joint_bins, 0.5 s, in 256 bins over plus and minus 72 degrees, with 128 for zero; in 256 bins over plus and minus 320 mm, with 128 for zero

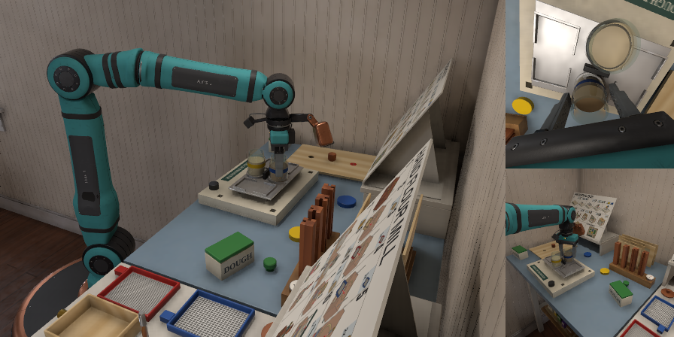R joints -2 -3 103 0 80 -4, 623 23 100, 0 0 -100, -11 99 0, 65. Base. Camera 674 -1053 616, -10 89 -44, 99 11 -2

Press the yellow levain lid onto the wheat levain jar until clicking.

128 128 119 128 138 125 152 128 128 128
